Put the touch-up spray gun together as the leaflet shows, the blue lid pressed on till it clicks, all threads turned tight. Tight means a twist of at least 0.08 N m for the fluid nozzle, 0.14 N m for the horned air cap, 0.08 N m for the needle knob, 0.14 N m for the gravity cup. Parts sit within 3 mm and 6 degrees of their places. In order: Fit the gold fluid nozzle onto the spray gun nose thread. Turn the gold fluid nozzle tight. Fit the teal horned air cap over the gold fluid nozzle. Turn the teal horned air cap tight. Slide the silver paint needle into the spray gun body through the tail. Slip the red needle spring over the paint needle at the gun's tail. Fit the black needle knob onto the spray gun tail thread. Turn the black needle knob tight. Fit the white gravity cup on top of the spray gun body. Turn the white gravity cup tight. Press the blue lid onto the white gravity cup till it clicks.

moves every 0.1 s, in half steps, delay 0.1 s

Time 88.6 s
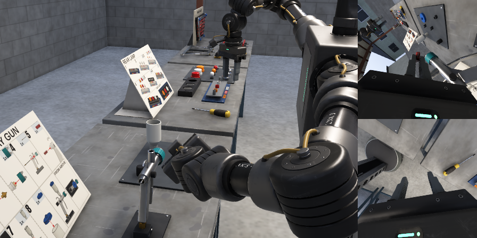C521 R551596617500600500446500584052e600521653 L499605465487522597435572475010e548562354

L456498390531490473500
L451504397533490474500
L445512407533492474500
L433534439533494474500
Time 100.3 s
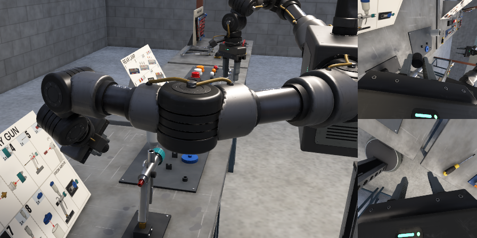C521 R551597617500600500446500584052e600521653 L453599459517555582540420545027e505553392

L518494423530482458500e520518469
L538514437531484456500e528546459
L553534449532488454500e536564454
L568556461532490454500e551586444
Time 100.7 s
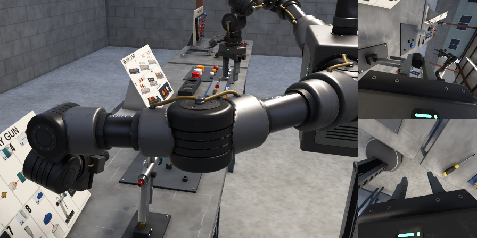C521 R551597617500600500446500584052e600521653 L458600446520532593511405530027e509557386

L575564470529492457500e555594450
L568558476524496464500e546576468
L557548485520498469500
L540530491512500479500
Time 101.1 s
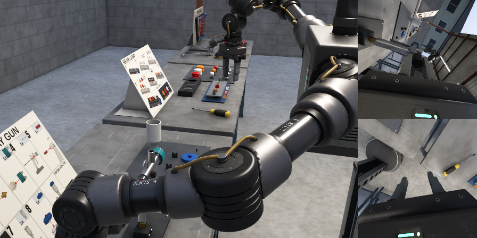C521 R551596617500600500446500584052e600521653 L473614440521504598478403509027e521578375

L525520496507500488500
L511508498
hold
L500500500
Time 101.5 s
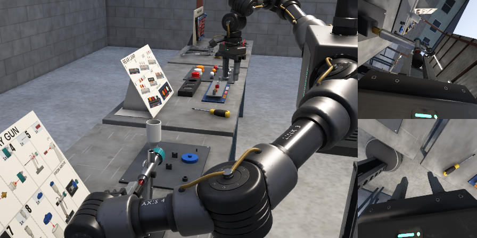C521 R551597617500600500446500584052e600521653 L477616439521500598473404506027e522580375

hold
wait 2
L502500507
L503500514
L504500523501500498500e512522496
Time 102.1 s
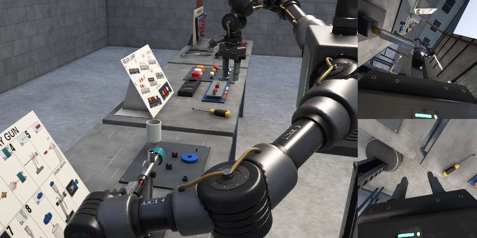C521 R551597617500600500446500584052e600521653 L477616439521501598473404506027e522581375

L505500527
L505500525498500489500
L507500522496500477500e511522498
L505500517492500463500e510514497
